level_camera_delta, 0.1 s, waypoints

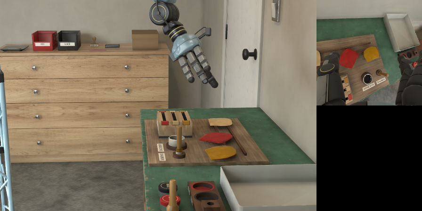R 167 331 1618, 53 76 -39, -28 -27 -92, 152, tips 0 -93 176, 30 125 157, 0 90 178, -30 125 157. Camera 569, 0 25 97, 100 0 0

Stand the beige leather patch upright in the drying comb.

R525496626518486510500t500500500i500500500m500500500r500500500
